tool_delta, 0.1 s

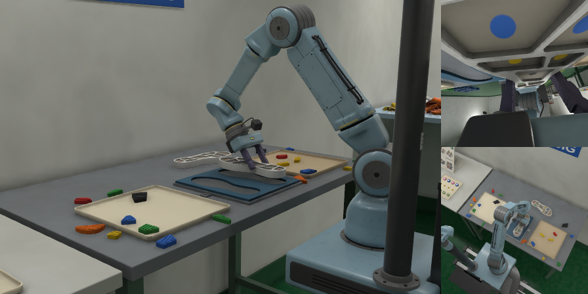R 92 327 1325, 43 83 -36, 65 0 76, 54. Base. Camera 382, 0 20 98, 100 0 0

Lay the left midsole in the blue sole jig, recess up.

R501500502500500500491
